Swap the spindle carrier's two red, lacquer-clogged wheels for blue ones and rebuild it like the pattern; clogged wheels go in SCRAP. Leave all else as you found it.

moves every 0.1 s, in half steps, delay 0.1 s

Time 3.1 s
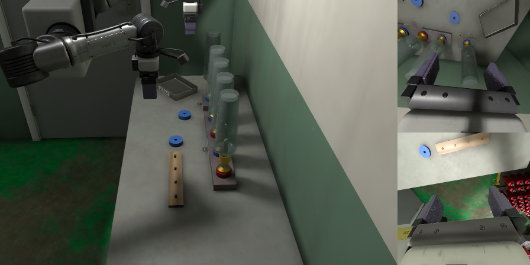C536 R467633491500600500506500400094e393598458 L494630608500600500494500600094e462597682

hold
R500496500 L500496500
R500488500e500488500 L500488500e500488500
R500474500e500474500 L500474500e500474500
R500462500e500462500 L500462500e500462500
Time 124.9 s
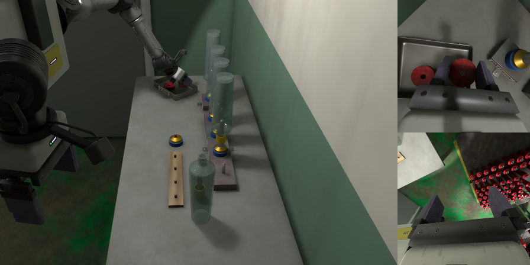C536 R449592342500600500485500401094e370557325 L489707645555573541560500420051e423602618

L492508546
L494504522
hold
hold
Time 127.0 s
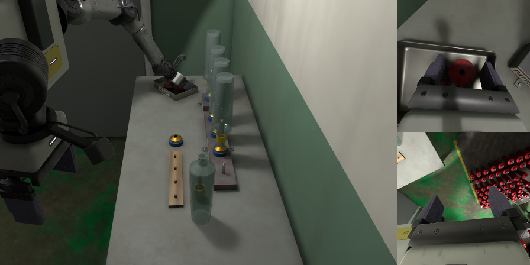C536 R449592342500600500485500401094e370557325 L487716654555573541560500420074e426613615

L470420498
L466428468
L468448430
L476472402500502498500
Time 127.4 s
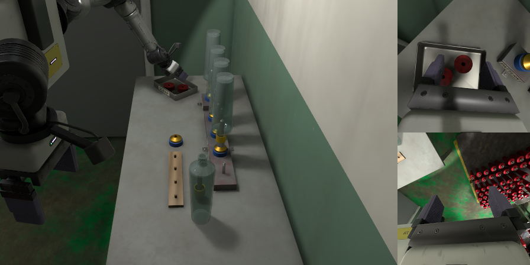C536 R449592342500600500485500401094e370557325 L481701650554573541560500420074e418598621

L484488390500504498500
L490498386502510496500
L496504386504518494500
L498510386506526490500
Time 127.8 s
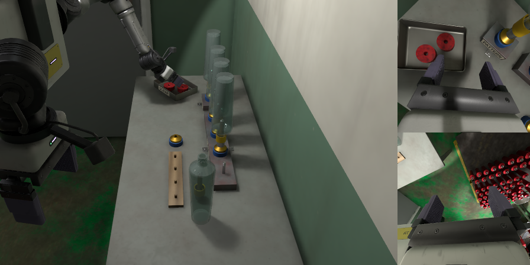C536 R449592342500600500485500401094e370557325 L478698627558571539556500417074e414593622

L500512384508532486500
L502514382506536484500
L502516382504536484500e530540486
L502516384504536484500
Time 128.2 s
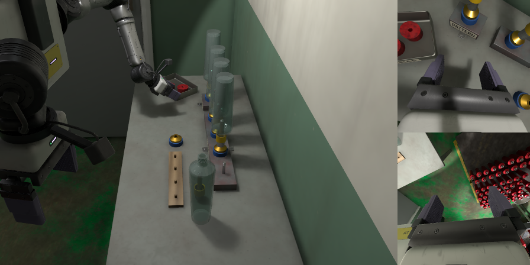C536 R449592342500600500485500401094e370557325 L478701599574562525532500405074e419602620

L504514382504536484500
L500518384504534486500
L502518384502534484500
L502518384500534484500
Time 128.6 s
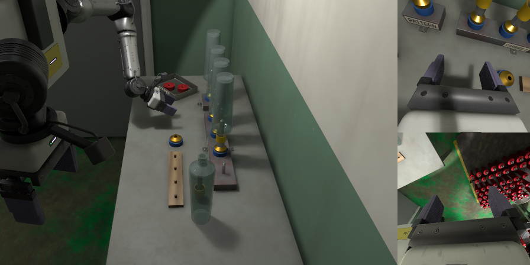C536 R449592342500600500485500401094e370557325 L478705574585552506507500400074e426613615

L502516386500532486500e532556468
L498514392500526488500e534552466
L498512402498518492500e530548464
L498508430498510496500
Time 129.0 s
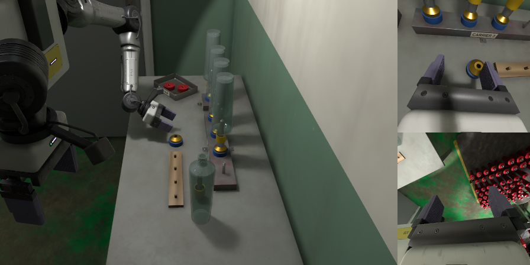C536 R449592342500600500485500401094e370557325 L478708553589545490489500401074e431622609

L498504458
L498502484
L498500496
L500500500
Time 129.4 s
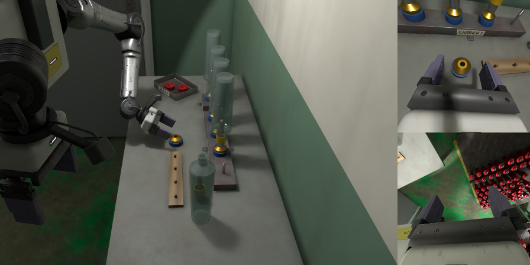C536 R449592342500600500485500401094e370557325 L478708545589544487486500401074e434627605

hold
L502502500
L514514498
L526528496
L532540494
L530544496
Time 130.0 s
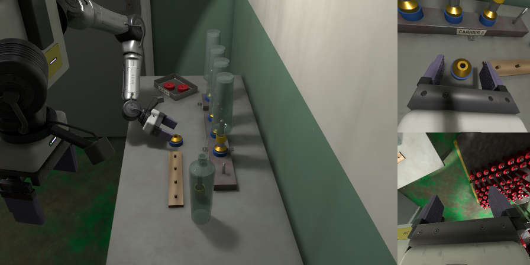C536 R449592342500600500485500401094e370557325 L481711544589544487486500401074e435629603

L520534498
L512520500500500500460
L504510500500500500460
L502504500500500500460
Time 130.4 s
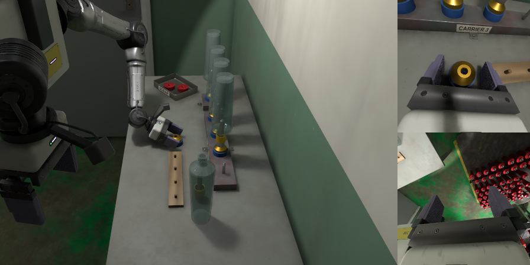C536 R449592342500600500485500401094e370557325 L485719544589544487486500401074e437634599

L502500500500500500460
L502500500500500500460
L500500500500500500460
L500500500500500500490
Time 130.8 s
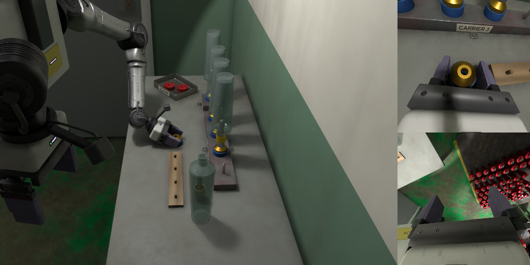C536 R449592342500600500485500401094e370557325 L486719544589544487486500401053e437634599

L500500500502500500490
L500500500502500500490
hold
hold
L502490494
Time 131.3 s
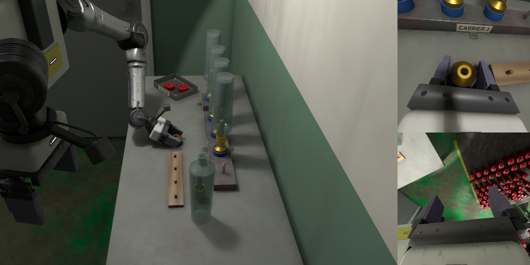C536 R449592342500600500485500401094e370557325 L486719544589544487486500401052e437634599

L508478482
L522468458500498500500
L536462432e534504476
L546460418500498500500e544510464
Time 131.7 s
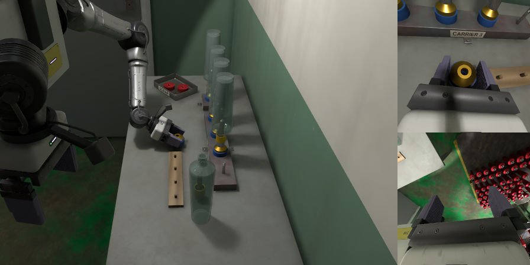C536 R449592342500600500485500401094e370557325 L490713535589544488487500401052e441634597

L552462416500496500500e544514458
L554464418498496500500e544514454
L558466420498496500500
L562466424500496500500
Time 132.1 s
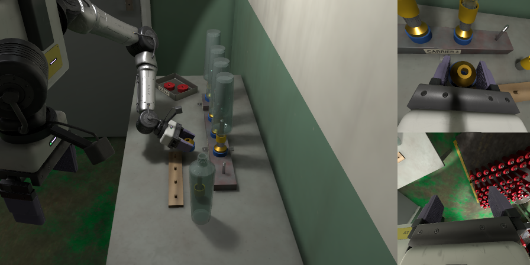C536 R449592342500600500485500401094e370557325 L500707520589544490489500401052e448636590

L566466426
L568468428500496500500
L572468430
L574472434500496500500
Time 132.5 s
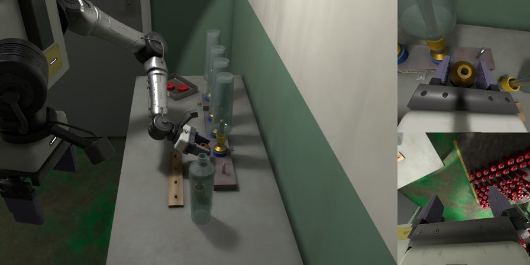C536 R449592342500600500485500401094e370557325 L514700504589544493492500400052e457638578

L574476442e542494438
L562486456e534492448
L546496472
L524508486
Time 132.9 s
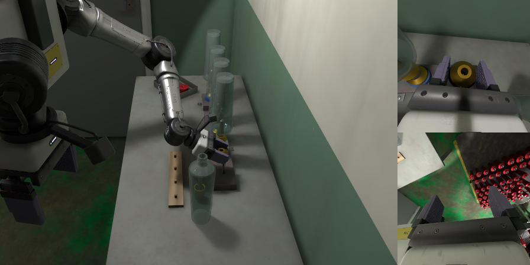C536 R449592342500600500485500401094e370557325 L529696492590544494493500400052e466637565

L510510496
hold
L500502502
hold
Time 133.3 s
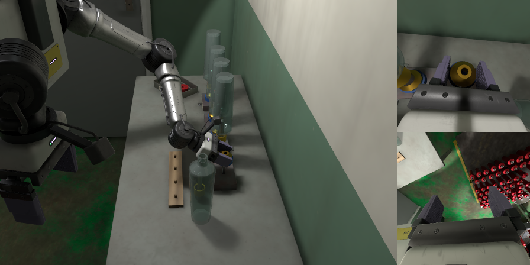C536 R449592342500600500485500401094e370557325 L531698491590544494493500400052e467638562

hold
L500502500
L500506498
L498518498
L498530500
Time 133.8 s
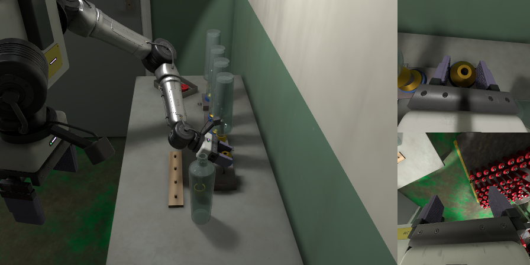C536 R449592342500600500485500401094e370557325 L531698491590544494493500400052e467638562

L498542500
L500546500
L500540500
L500530500
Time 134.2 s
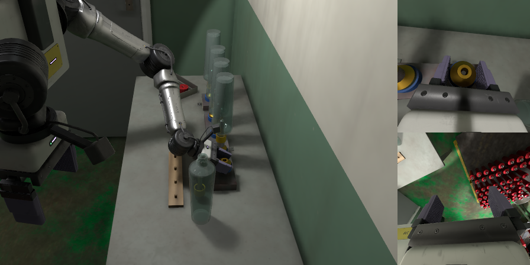C536 R449592342500600500485500401094e370557325 L531707491590544494493500400052e465642559

L500520500500498500500
L500512500
L500504500
L500502500500500500512
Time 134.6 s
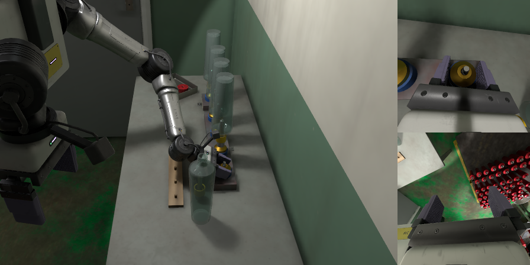C536 R449592342500600500485500401094e370557325 L531712491590544495494500400052e464645556

hold
hold
hold
hold
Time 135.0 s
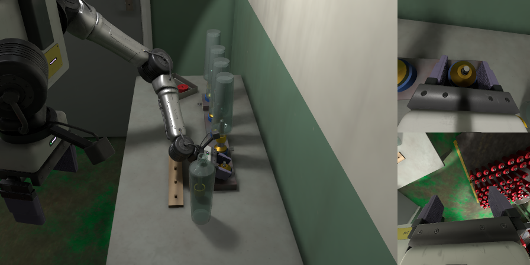C536 R449592342500600500485500401094e370557325 L531712491590544495494500400064e464645556

hold
L484486502
L464470502500500498476
L440460504500500490500e490494536
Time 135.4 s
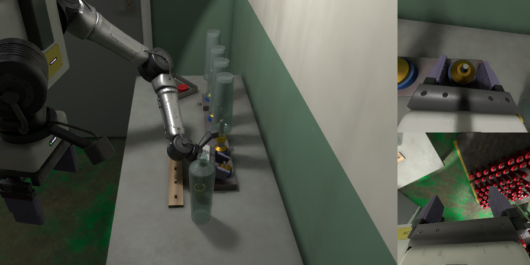C536 R449592342500600500485500401094e370557325 L527709491590543495494500400064e463644559

L424460502500500482500e482504532
L414468484498500472500e474522510
L412478462498500466500e472538482
L418488440498500462500e472550452
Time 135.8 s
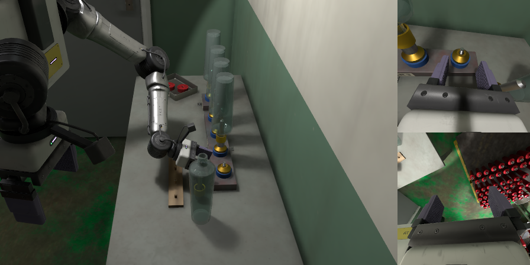C536 R449592342500600500485500401094e370557325 L512702490595530494494500400053e460646563

L426494428498500462500e474552434
L436498426496500466500e476548426
L446502434498500474500e478538430
L462502452500500484500
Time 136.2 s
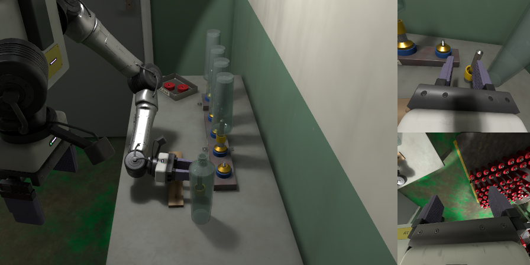C536 R449592342500600500485500401094e370557325 L497701475600505494494500400040e454656550

L476502472
L488502488
hold
hold
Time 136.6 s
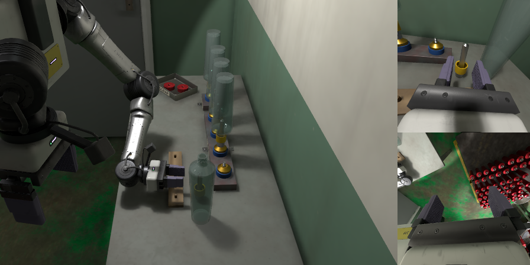C536 R449592342500600500485500401094e370557325 L492701470600500494494500400040e452660543

hold
L516500500
L534500500
L558500498
L572498496
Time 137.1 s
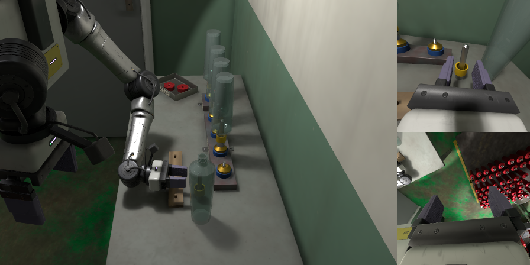C536 R449592342500600500485500401094e370557325 L496702470600500494494500400040e452659543

L564498496
L548500496
L528502498
L514500498500500500460
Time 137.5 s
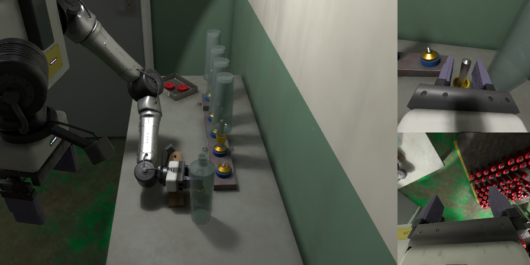C536 R449592342500600500485500401094e370557325 L509701469600500494494500400040e456657540

L506500500
L504500500
hold
hold
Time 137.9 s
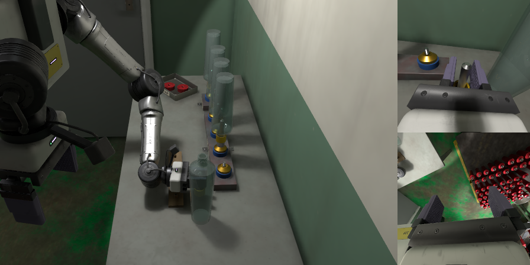C536 R449592342500600500485500401094e370557325 L511701469600500494494500400026e457657539

hold
hold
hold
hold
L500484504
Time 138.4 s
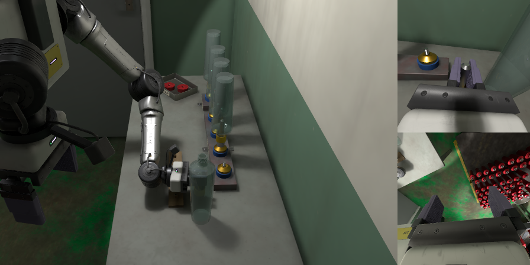C536 R449592342500600500485500401094e370557325 L511701469600500494494500400015e457657539

L504464510500498500500e516482522
L518442528500492500500e524472534
L532428546500486500500e524468546
L542430558498484498500e522466548
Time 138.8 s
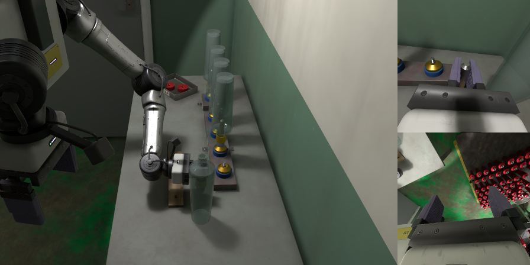C536 R449592342500600500485500401094e370557325 L513693473600501498498500400015e459653544

L550438562500484498500
L560448562500488500500
L564458558500492500500
L556478548
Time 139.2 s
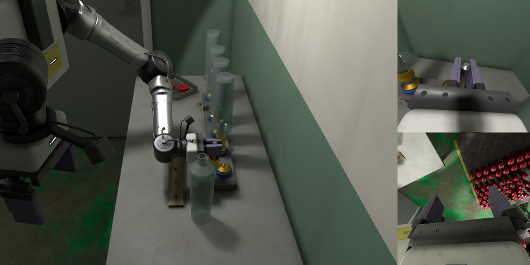C536 R449592342500600500485500401094e370557325 L526679487600500508508500400015e464644556

L544496534
L524510518
L508518506
L500516500
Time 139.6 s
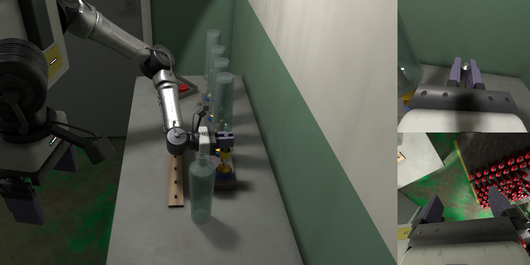C536 R449592342500600500485500401094e370557325 L532681492600500509509500400015e465643558

L500510498
hold
hold
hold
L500504500
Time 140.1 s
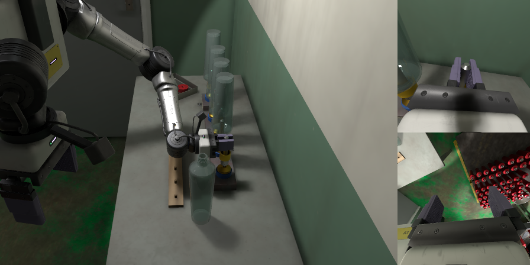C536 R449592342500600500485500401094e370557325 L532682492600500509509500400015e465644557

L500508500500502500500
L500510498500512500500
L500506496500522500500
L502502494500530500500
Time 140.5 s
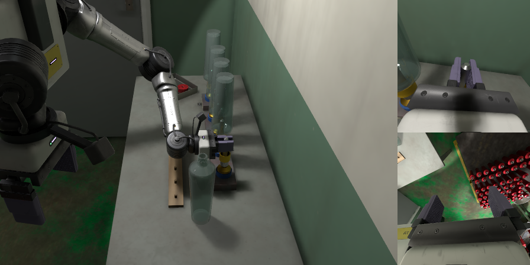C536 R449592342500600500485500401094e370557325 L532684492600500503503500400015e464643559

L500502494500532500510e508474530
L500502496500522500508
hold
hold
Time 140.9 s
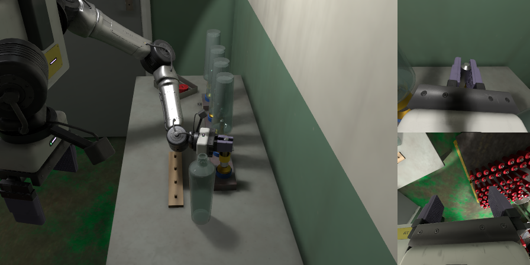C536 R449592342500600500485500401094e370557325 L532684491599500485485500401015e465639563

L500500502
L502500514500498500500
L502500526500496500500
L492500524500494500500
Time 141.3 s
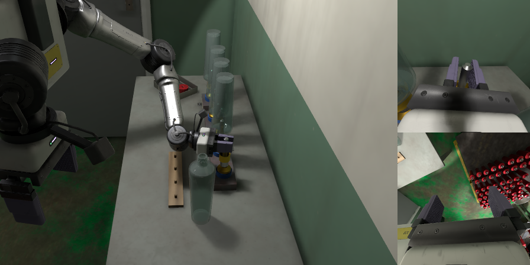C536 R449592342500600500485500401094e370557325 L533684492599500485485500401024e465639564

L482500524500492500500
L476502522502492500500
L476502518502492500500
L482502492500492500500
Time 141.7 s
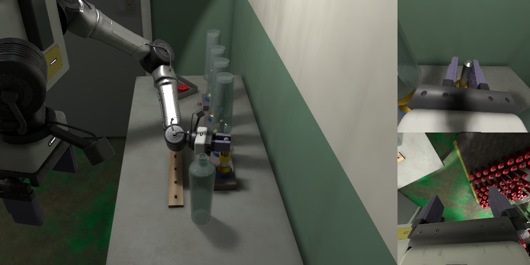C536 R449592341500600500485500401094e370557325 L530684492599500489489500401025e464640565

L492502468500492500500
L516502466500494500500
L542500478500494500500
L556498482500496500500
